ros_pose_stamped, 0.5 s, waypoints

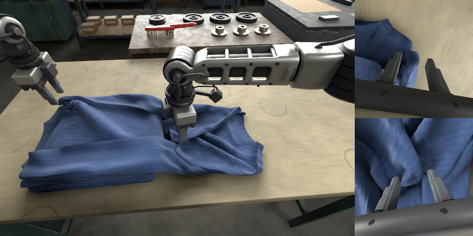R 415 -6 864, 0 0 -100, -97 -25 0, 49. L 529 391 897, 7 0 -100, 99 8 7, 43. Base. Head 0 49. Camera 118 0 1254, 66 0 -75, 0 -100 0
right_pose: {position: {x: 0.4147, y: -0.0064, z: 0.8638}, orientation: {x: -0.792, y: 0.610, z: 0.000, w: 0.001}}
right_gripper: {position: 0.0489}
left_pose: {position: {x: 0.5291, y: 0.3905, z: 0.8970}, orientation: {x: 0.677, y: 0.735, z: 0.025, w: 0.025}}
left_gripper: {position: 0.0432}
base: {forward: 0.0000, left: 0.0000, turn_left: 0.000}
head: {pan: 0.000, tilt: 0.850}

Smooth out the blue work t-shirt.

right_pose: {position: {x: 0.4117, y: -0.0070, z: 0.8352}, orientation: {x: -0.779, y: 0.627, z: 0.000, w: 0.000}}
right_gripper: {position: 0.0442}
left_pose: {position: {x: 0.5301, y: 0.3905, z: 0.8786}, orientation: {x: 0.677, y: 0.735, z: 0.025, w: 0.025}}
left_gripper: {position: 0.0362}
